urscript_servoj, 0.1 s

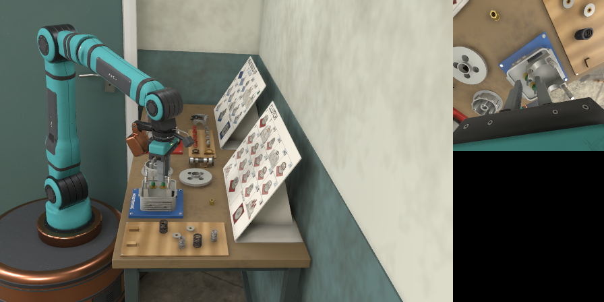R joints 55 0 101 0 79 153, 397 -486 93, 0 0 -100, -47 -88 0, 27. Camera 265 -1710 776, 23 87 -44, 97 -22 7
servoj([0.9660, -0.0069, 1.7698, 0.0007, 1.3771, 2.6639])
rq_move(193)

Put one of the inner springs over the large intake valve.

servoj([0.9937, 0.0418, 1.6082, 0.0003, 1.4921, 2.5490])
